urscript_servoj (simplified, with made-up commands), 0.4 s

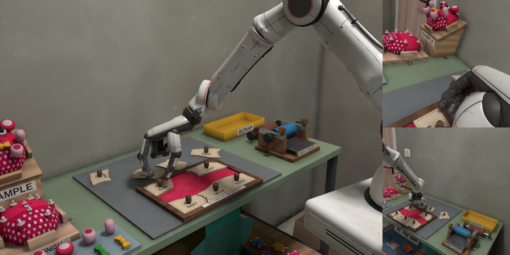R joints -19 40 96 64 40 -96, 628 367 870, -17 26 -95, 66 75 9, 31, tips 21 39 177, 34 91 178, 9 91 178, -14 58 86, -31 57 78. Torso joints 536. Camera -414 760 1416, 84 -42 -34, -46 -89 -4
servoj([-0.3315, 0.7013, 1.6815, 1.1248, 0.6912, -1.6816])
rq_move(197)
set_thumb([0.021, 0.039, 0.177])
set_index([0.034, 0.091, 0.178])
set_middle([0.009, 0.091, 0.178])
set_ring([-0.014, 0.058, 0.086])
set_little([-0.031, 0.057, 0.078])
set_torso([0.536])

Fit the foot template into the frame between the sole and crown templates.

servoj([-0.3918, 0.7592, 1.5465, 1.1566, 0.5231, -1.4081])
set_thumb([0.021, 0.040, 0.176])
set_index([0.034, 0.092, 0.178])
set_middle([0.009, 0.092, 0.178])
set_ring([-0.014, 0.055, 0.092])
set_little([-0.030, 0.056, 0.084])
